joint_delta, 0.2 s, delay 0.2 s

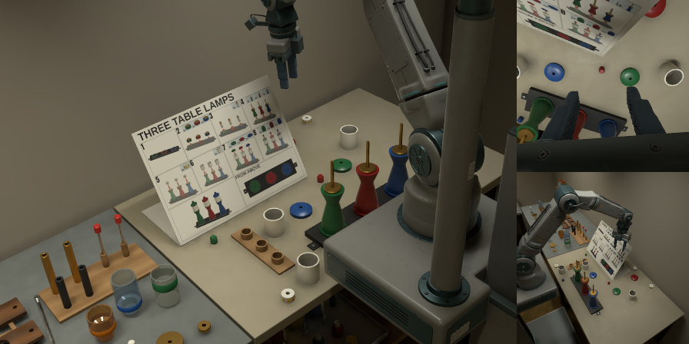R joints 12 36 8 84 -7 64 -31, 616 -79 1079, -6 -3 -100, 47 -88 0, 50. Torso joints 607. Base. Camera -610 907 1899, 67 -47 -57, -62 -78 -7

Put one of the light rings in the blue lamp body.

R500501500499500500500500 B545500500
